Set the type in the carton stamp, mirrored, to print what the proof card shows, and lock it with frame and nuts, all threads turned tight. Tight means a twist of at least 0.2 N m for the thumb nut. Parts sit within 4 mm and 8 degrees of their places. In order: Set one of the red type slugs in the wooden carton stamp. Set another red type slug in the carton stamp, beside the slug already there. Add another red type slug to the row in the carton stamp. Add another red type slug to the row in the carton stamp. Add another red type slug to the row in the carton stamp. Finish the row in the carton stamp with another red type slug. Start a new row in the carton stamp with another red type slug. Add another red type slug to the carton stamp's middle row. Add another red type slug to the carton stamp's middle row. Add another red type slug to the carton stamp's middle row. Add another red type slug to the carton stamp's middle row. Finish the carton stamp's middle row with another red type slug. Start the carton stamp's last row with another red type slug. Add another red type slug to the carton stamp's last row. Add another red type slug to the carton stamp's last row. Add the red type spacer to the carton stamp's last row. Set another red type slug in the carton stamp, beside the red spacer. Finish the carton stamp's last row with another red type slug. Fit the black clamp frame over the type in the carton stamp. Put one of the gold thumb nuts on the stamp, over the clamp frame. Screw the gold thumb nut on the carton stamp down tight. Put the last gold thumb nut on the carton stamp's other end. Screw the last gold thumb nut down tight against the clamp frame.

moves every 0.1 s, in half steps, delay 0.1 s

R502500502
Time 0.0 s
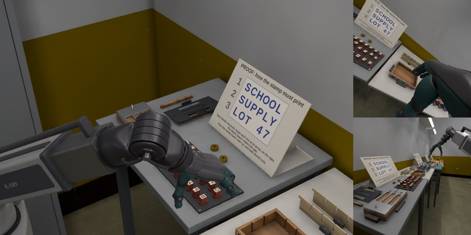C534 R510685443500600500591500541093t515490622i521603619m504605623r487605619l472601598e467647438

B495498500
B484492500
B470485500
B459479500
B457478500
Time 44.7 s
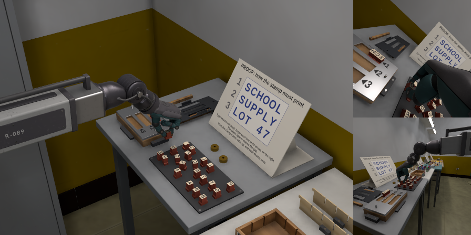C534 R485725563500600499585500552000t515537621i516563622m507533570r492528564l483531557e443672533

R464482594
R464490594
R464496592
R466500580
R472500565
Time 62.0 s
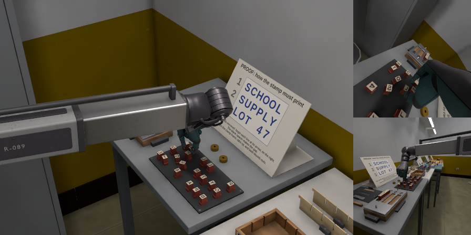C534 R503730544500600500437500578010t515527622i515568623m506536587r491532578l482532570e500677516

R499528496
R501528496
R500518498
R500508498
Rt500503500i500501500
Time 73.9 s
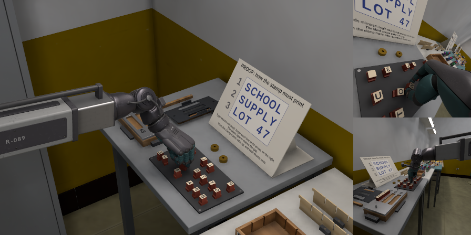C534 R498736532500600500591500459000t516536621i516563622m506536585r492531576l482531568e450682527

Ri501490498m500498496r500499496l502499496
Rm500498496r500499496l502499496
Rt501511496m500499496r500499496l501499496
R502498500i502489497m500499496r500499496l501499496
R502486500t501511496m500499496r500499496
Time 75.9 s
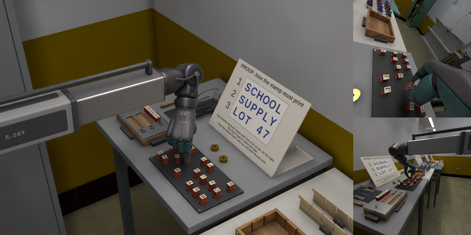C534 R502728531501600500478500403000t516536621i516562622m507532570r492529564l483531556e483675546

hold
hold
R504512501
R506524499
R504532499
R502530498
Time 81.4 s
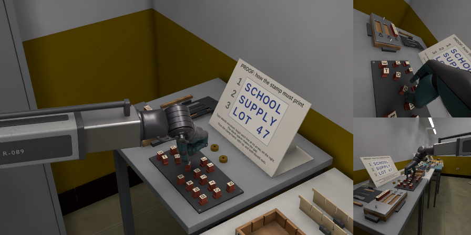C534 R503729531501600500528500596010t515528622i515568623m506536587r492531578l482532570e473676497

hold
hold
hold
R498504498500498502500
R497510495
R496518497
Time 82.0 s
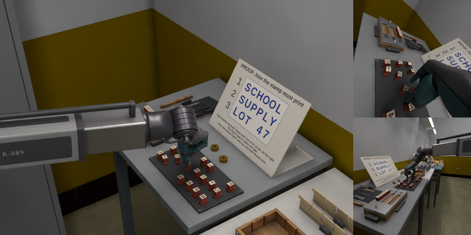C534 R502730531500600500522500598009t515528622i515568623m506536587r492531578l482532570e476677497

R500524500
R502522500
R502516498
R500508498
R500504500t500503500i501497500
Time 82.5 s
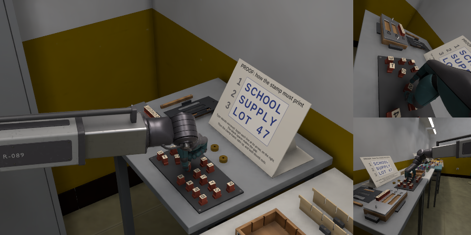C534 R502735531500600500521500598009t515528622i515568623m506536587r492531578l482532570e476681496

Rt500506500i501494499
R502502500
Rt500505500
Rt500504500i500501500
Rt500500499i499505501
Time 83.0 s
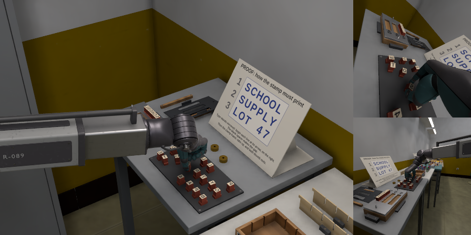C534 R502736531500600500521500598001t515533622i516562622m506537587r492531578l482532570e476682497

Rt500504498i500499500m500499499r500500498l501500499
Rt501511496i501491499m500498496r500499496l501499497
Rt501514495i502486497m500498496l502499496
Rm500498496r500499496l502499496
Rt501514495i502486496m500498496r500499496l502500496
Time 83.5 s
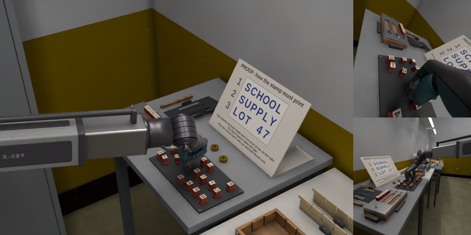C534 R502736531500600500521500598000t515537621i516564622m506535584r492531576l482531568e476682497

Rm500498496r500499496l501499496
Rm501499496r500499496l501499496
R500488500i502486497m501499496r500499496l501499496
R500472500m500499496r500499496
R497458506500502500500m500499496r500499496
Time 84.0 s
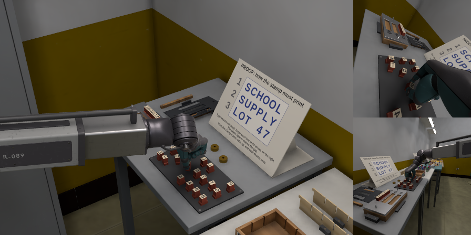C534 R502734531500600500521500598000t515538621i515564622m507533578r492529570l484530560e476680497

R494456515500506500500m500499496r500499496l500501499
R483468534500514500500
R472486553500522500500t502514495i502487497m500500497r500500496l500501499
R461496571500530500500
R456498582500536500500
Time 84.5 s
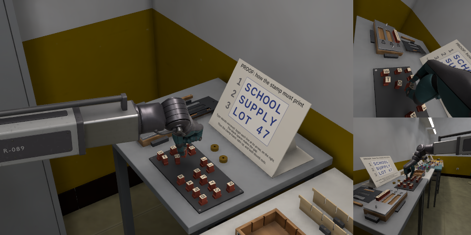C534 R497727539500600500533500594000t515537621i516562622m507532572r492528566l483531558e466674506

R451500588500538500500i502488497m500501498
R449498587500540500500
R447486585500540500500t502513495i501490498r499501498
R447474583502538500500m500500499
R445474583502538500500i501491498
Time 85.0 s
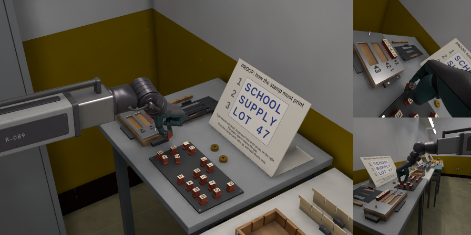C534 R485725560500600499561501579000t515537622i516562622m507533570r492528565l483531557e450673523

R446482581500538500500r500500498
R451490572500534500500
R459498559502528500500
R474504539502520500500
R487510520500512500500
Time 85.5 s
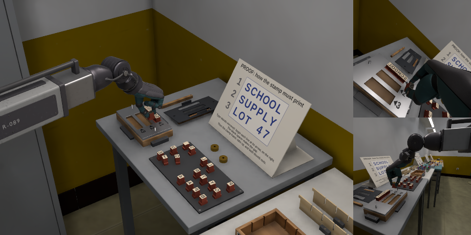C534 R471721581500600500583500555000t515537622i516562622m507533570r492529565l483531557e432670545

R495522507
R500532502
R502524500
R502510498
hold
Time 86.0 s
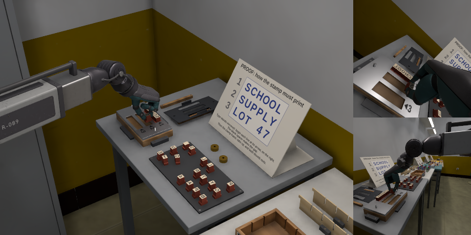C534 R470727583500600500585500552000t515537622i516562622m507533570r492529565l483531557e431674547

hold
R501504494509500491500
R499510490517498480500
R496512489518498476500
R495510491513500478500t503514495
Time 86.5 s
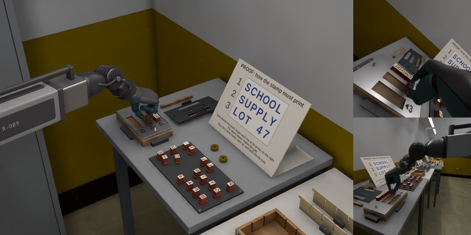C534 R470728582507600505585491553000t515537622i516562622m507533570r492529565l483531557e428677543

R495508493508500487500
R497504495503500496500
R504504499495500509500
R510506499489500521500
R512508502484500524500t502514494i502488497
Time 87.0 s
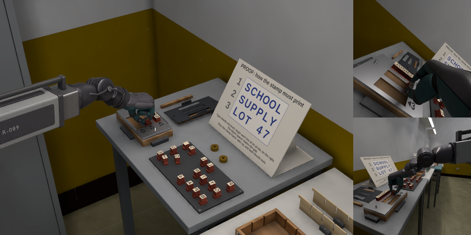C534 R469729581515598510583482552000t516537622i516563622m507533570r492529565l483531557e424681540

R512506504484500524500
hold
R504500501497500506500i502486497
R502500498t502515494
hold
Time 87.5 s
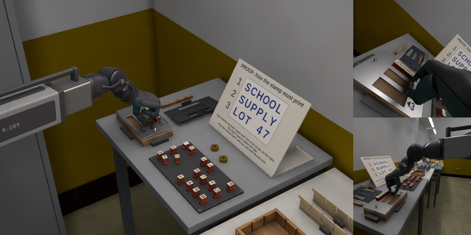C534 R470731581500600501585500553000t516538621i516564622m507533570r492529565l483531557e432677545

Rt501511496i501490498l501500500
Rt500504499i500497500r500500499l501500500
Rt500500499i500501500r500500501l500500501
Rt500500499r500500501l500500501
Rt500500499i500501500r500500499
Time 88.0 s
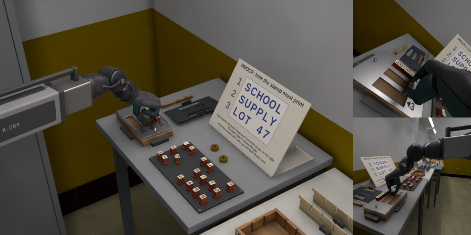C534 R470731581500600501585500553000t516536622i516564622m507533570r492529565l483531557e432677545

Rt500499500i500501500r500500499
R500498498t500497500i499503500
R499498496t500491500i499507500m500500504r500500503l500500503
R499500496t500491500m500501507r499501506l500500505
R499500496t499493501i500503500m499502512l500499507
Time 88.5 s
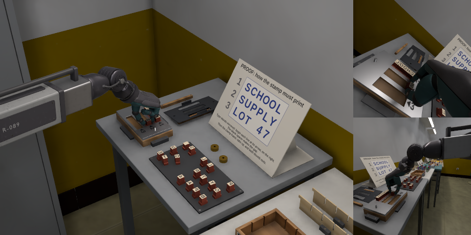C534 R470731581500600501585500553003t516532621i515568623m507533571r492528566l483531558e431677545

R499500496m499502507l500501508
Ri500499500m500502506r500501503
Rm500501503r500501503l500501504
Ri500499500m500501503r500501503l500501504
Rm500501503r500501503
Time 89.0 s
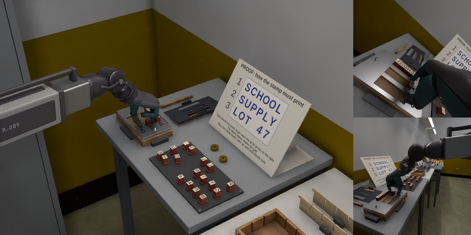C534 R469731581500600501585500553013t515525622i515571623m507535583r492530575l482531567e431677544

R502498498m500501503r500501503
R502492498l500501502
R502484498m500501502l500501502
R502476498
R503472496
R513478484
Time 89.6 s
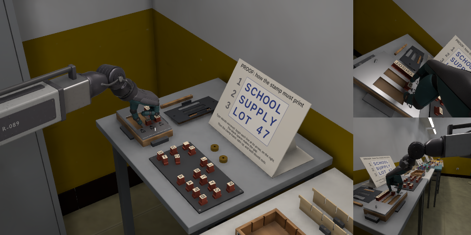C534 R469728581500600501585500553013t515525622i515570623m507536586r492532578l482532570e431675544

R525488467t500502500
R545498440
R560500420500498500500t501507498i501495499m500499499r500499498l501500499
R566500409t500501500i500499500m499500500r499500500l501500500
R566502411498498500500t500501500i500501500
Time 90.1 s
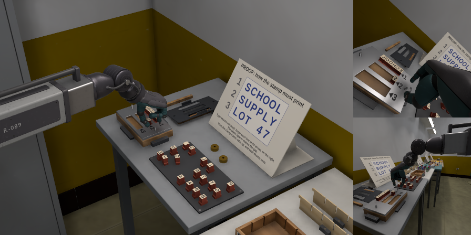C534 R479725567499600501584500554007t515529621i516568622m507536586r492531578l482532570e440672531

R558510424t500504499i500497500m500499499r500500498l500500499
R545518438t501511496i501489498m501498496r500499496l501499497
R530524458t501514495i502486497l502499496
R518526476t499494502i499504501m500501502r500500501l500501502
R509518491i499509502l500501502
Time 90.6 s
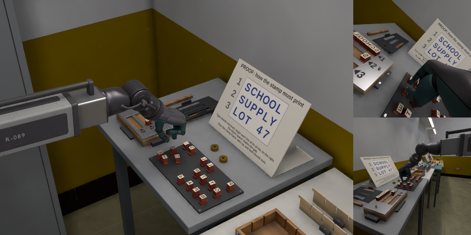C534 R490728551499600500584500554000t516538618i516559621m507535583r491531576l482531567e448675520

hold
Rl500501502
R500500498
hold
Rl500500501
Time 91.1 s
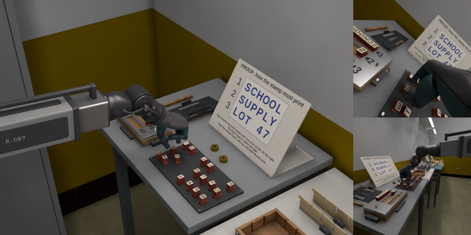C534 R491730550500600500584500554009t515528622i515568623m506536587r491531578l482532570e449677519

R502508502500502500500
R502522502500506500500
R502528502
R502522500
R502512500
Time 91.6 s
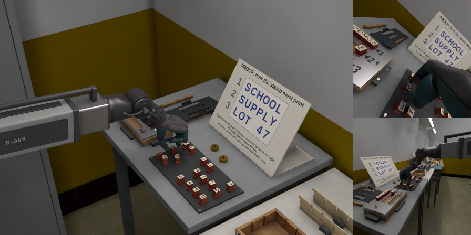C534 R491734550500600500585500552010t515527622i515568623m506536587r491531578l481532570e448680520

hold
R502502498t500505500i500496500
R502502498t500506500i500494499
R502504500500502500500t500506499
R500502500t500505500
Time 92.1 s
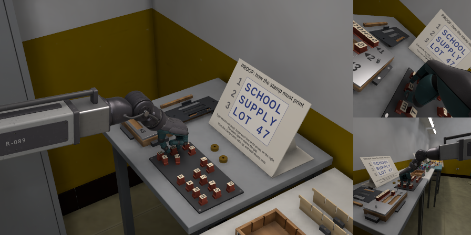C534 R491736550500600500585500552005t515531622i515564623m506536587r491531578l481532570e448681520

Ri500501500
R502500498t501502499i500502500
Rt501507497i501495499m500499497r500499497l501499498
Rt502512495i502488497m500498496r500499496l502499496
Ri502487497m500498496r500499496
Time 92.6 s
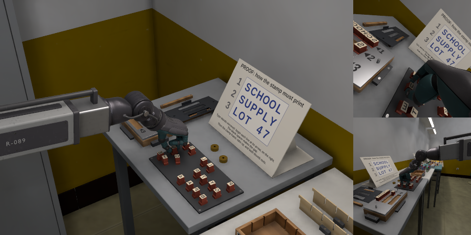C534 R491736551500600500586500551000t515535621i516564622m506536586r491531578l482532570e448681520

Rt501510496m500498496r500499496l502500496
Rm500498496r500499496l502500496
Rm500499496r500499496l501499496
R502492498t501511496m500499496r500499496l501499496
R500480498m500499496r500499496l500499496
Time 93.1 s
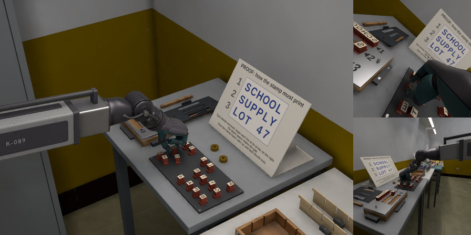C534 R491736551500600500586500551000t515536621i516562622m506533579r492529572l483531562e448681520

R500466502m500499496r500499496
R497454508m500499496r500499496l500500498
R489460519m500499496r500500496l500501498
R481476534500498500500
R470486550i501488497m500500497r500500497
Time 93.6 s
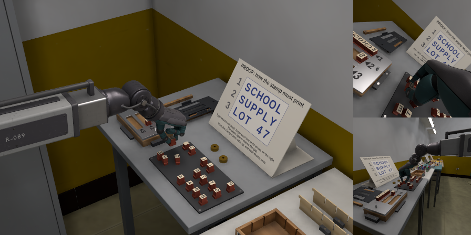C534 R489727553500600500586500551000t515536621i516562622m507532573r492528566l483531557e446674523

R462484563
R458480569m500501498r500500497
R455478570
R455482570
R453490570
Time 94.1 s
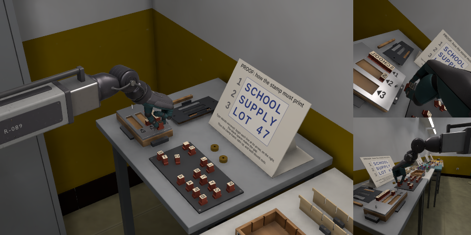C534 R478722570500600500586500552000t515536621i516562622m507533570r492528564l483531557e437670538

R456498562502498500500
R462500553
R472502538
R484506524
R492516511
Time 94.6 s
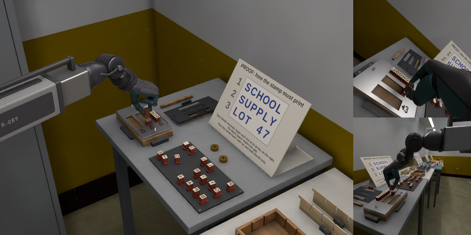C534 R469722584500600500585500552000t515536621i516562622m507533570r492528564l483531557e430670548

R499528504
R502530500
hold
hold
hold
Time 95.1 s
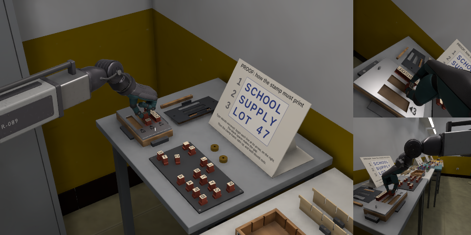C534 R468727586500600500585500553000t515536621i516562622m507533570r492528564l483531557e430674549

hold
R503506492509500491500
R502510486517498480500
R498512486518498476500
R495510491515500480500
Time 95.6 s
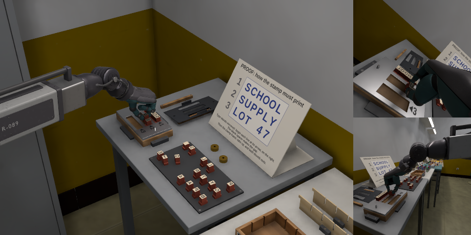C534 R468728584509599508584488553000t515536621i516562622m507533570r492528564l483531557e427677545

R495508495510500487500
R497504495503500496500
R502506498495500509500
R508508501487500518500t501510497i502486497
R512510504484500524500
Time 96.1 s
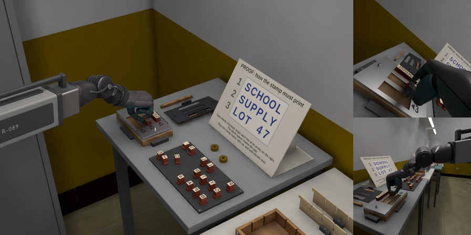C534 R468729584512599511584484552000t515537621i516563622m507533570r492528564l483531557e423681542

R512510504484500524500t500507498
R508504501491500517500t501509496
R502502498497500508500t501511496i502489497
Rt501510496i502491497
R500500498i501491498
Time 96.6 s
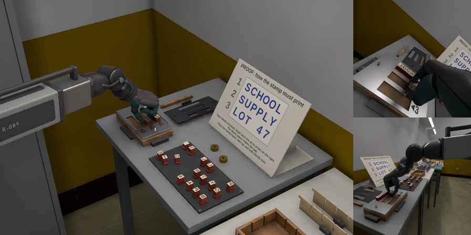C534 R469731584499600502585500553000t515535622i516561622m507533570r492528564l483531557e431678547

Rt500507498i501493499
Rt500502499i500498499r500500499
R500498498t500499500i501500500r500500499
Ri500501500r499500500
Rt500499500r499500500
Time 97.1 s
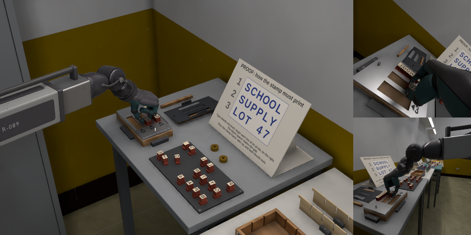C534 R468731584499600502585500553000t515534622i516563622m507533570r492528564l483531557e431678547

Rt500499500r500500499
R500500498t500497500i499502500r500500499
Rt500493500i499506500m500500504r500500503l500500504
R499500496t500492500i499508500m500501505l500500505
R499500496m500502511r500502508l500500509
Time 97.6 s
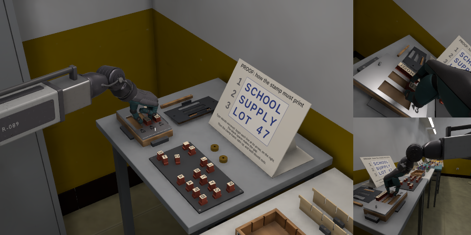C534 R468731584499600502585500553005t515529622i515567623m507533573r492528566l483531558e430678547

R499500496i500502500m500501506r500501506l500500505
Rl500500506
Ri500499500m500501503r500501503l500500504
Rr499502504l500500504
Rm500501503r499501503l500501502
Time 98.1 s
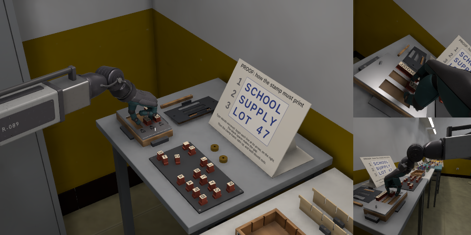C534 R467731584499600502585500553012t515525622i515571623m507535581r492530575l482531567e430678546

R502498498m500501503r499501502l500501502
R500492498m500501503
R500484498m500501503l500501502
R502474498
R505472497
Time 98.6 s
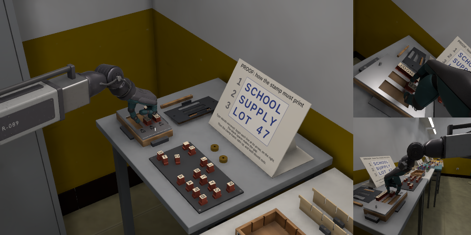C534 R467729584499600502585500553013t515525622i515570623m507536586r491531578l482532570e430676546

R511480483
R519488464t500501501i500497500
R531496438t500501500i500495500
R542500417498500500500t501506499i501491499m500499499r501499498l501500499
R548500406t500501500i500499500m500500501r501500500l501501501
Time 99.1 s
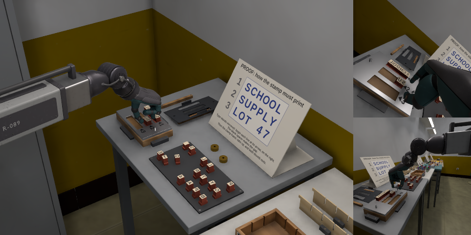C534 R472725574499600502585500553010t515526622i515567623m507536586r491532578l482532570e432672540

R548500404t500501500i500502500
R548500404
R548500406l500500501
R550500406
R550500406r499500499
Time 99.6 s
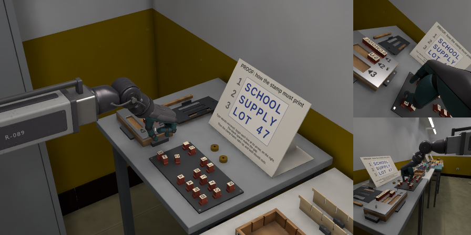C534 R484725550499600502585500553008t515528622i515567623m507536587r492532579l482532570e441672520

R548500406
R548500406496502497500
R548500404
R548500406498500500500
R548500406
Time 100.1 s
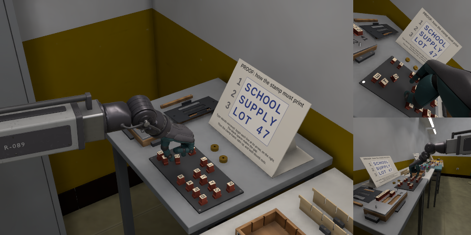C534 R496725525500600501585500553008t515528622i515567623m507536587r491532578l482532571e450672500

R548502408498500500500
R542510419
R534520436
R522524459
R511524477
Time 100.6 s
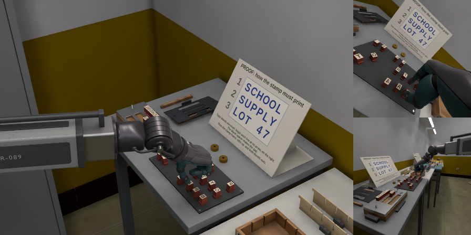C534 R506727504500600501585500553008t515528622i515567623m507536587r491532578l482532571e460674483

R505516491
hold
hold
hold
hold
R500516500
